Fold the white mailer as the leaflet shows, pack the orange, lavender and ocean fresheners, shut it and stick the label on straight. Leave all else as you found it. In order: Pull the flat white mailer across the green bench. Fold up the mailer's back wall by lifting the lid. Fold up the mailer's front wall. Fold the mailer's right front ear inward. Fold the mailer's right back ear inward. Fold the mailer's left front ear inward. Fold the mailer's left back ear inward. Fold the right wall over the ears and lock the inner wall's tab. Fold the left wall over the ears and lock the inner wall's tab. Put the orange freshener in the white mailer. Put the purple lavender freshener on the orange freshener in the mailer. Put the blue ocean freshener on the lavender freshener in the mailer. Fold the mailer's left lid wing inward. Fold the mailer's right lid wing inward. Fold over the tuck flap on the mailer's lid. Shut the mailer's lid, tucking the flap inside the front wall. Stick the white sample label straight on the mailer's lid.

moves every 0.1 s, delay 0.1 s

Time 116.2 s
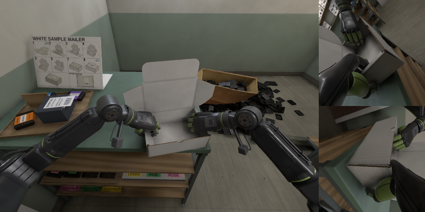C542 R538620350494579561401500490013t515534624i521562625m504560625r487561622l472563609e603602267 L484617338498597524401502485022t515469623i521432625m504433624r487435622l473434609e401595289 E501542

hold
Lt503474490i499518495m500507498r500505499
Rt502508498i500501500
Lt504471488i499521494m501509498r500505498l500502500
Rt502507498i500500501
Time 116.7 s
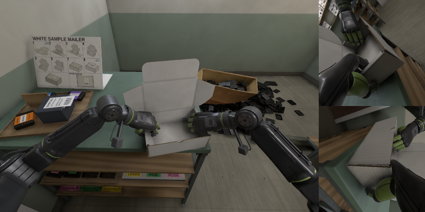C542 R538620350494579561401500489013t515533624i521562626m504560625r487561622l472563609e603602267 L484617338498597524401502485020t515469623i520433625m504434624r487436622l473434609e401595289 E501542

hold
Ri501500500
Lt504472488i500516494m500506498l500502500
hold
Li500515495m500506498r500502500l500503500
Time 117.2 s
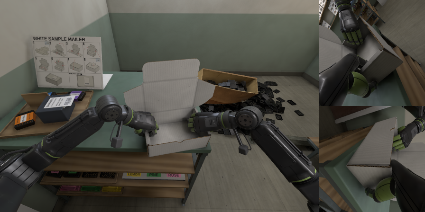C542 R538620350493579561401500489013t515533624i521561626m504560625r487561622l472563609e603602267 L483617338497597524401501484010t515465622i520439624m505439623r488439620l473436609e401595289 E501542

Rt502508498 L504501501500500500500t504475489r500501500l500503500
Ri500500501
Lr500501500
L505502501i499512495m500504499
hold
Ri501500500 Lr500501500
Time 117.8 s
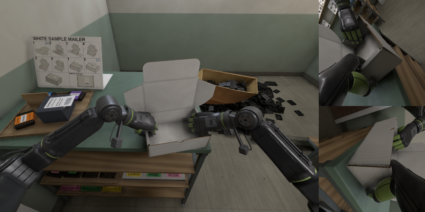C542 R539620350493579561401500489013t515532625i521560626m504560625r487561622l472563609e603602266 L483618339496597524401500484004t515461622i521443623m505442623r488441620l473440609e401595289 E501542

Rt502509498 L505502502504501501500t502487495i500506498m500502499
Ri501500499 L505502504511501502500t501500500i501500500m500500499r500499500
L505502506517500502500t500502500i500498500m500497500r500497500l500498500
L504502507519500503500t499503500i500495500m500495500r500495500l500495500
L503501507519500503500t500497501i499496502m499496503r500502501l500501500
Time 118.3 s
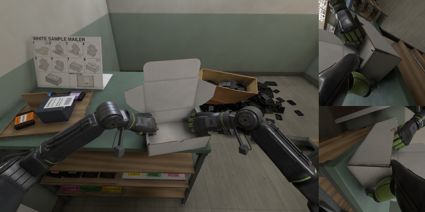C542 R539620350494579561401500489013t515532625i521561625m504560625r487561622l472563609e603602267 L483618340493591541401500484010t516466623i521442623m505441622r488440620l473439609e400596287 E501542

L503500506519500503500t500490499i499501501m500500502
L502500505515501503500t502479494i499508498m500504500r500504501
Rt503509497 L502500503507501501500t502472489i499512496m500507498
Rt503510497 Lt497502500i500498501m500500501r500497500l500497500
Ri500500501 Li501495503
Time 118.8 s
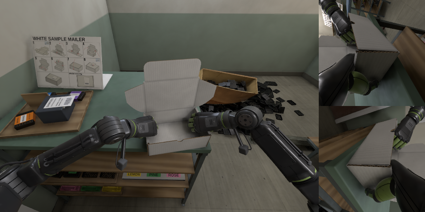C542 R539620350494579561401500489013t515532625i521560625m504560625r487561622l472563609e603602267 L483618343489579561401499483005t518464624i520444623m504443623r488442621l473440609e399599283 E501542

Lt496504500i501494502
L502501502t496501500i501497501
L501505502i500500499
Rt503511497i500501500 L501507502t498498500i500501500
L501508501t500497499
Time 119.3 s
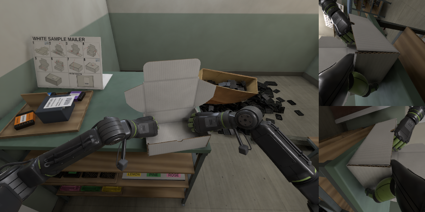C542 R539620350494579561401500489013t515532625i521560625m504560625r487561622l472563609e603602267 L483618343490578562401500484015t513470625i521439625m504440625r488439621l473437609e398600283 E501542

L501510501
L500513502t501496499
Rt503512497 L500514502t502495499
L500515501
Ri500501500 L499515502t503494499
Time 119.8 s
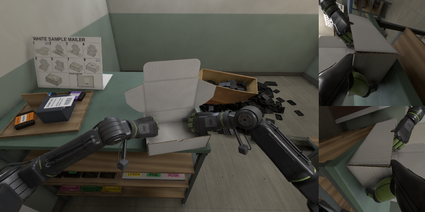C542 R539620350494579561401501490013t515532624i521560625m504560625r487561622l472563609e603602267 L484619343491579561401501484016t512470625i521439626m504440625r488439621l473437609e399600283 E501542

R501517500 L499516502t504493499
Ri500501501 L499516502
Lt505492499
Rt504512497 L499517502t505491498
hold
Ri501502500 Lt505490498
Lt505489498
hold
R501512501t501505499i500496500m500496500r500494500l500495500 L499511502t503495499i500506500m500505500r500504500l500504500
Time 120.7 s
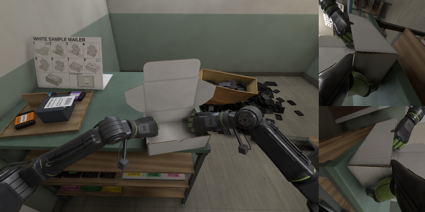C542 R539620351494579561401501490013t515532625i521560625m504560625r487561622l472563609e603602268 L484619343491580560401501484015t513470625i521439626m504440625r488439621l473437609e399600283 E501542

R500502502t501502499 L498500502t502497499
R500497502t500502500i500495500m500496500r500494500l500495500 L498495502i500507500m500505500r500504500l500504500
R500497502i500495500m500496500r500494500l500495500 L499495501i500506500m500505500r500504500l500504500
R497498505502500502500t500502499i500495500m500496500l500495500 L497497506m500505500r500504500l500504500
R491498514502501501500t500502499i500495500m500495500r501499499 L491498518502502500500t501486496i499508496m500503498r500507500l500507500
